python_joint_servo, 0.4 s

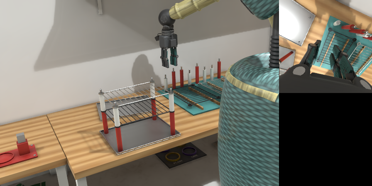R joints 145 23 26 92 -36 -66 34, 790 -227 203, 0 -1 -100, -13 -99 1, 39. Torso joints 531. Base. Camera -422 780 651, 78 -52 -36, -58 -81 -8
arm.servo_j([2.523, 0.397, 0.447, 1.603, -0.634, -1.154, 0.596])
arm.gripper.move(0.039)
torso.move(0.531)
base.move(0.000, 0.000, 0.000)

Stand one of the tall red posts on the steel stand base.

arm.servo_j([2.418, 0.431, 0.423, 1.429, -0.659, -1.196, 0.521])
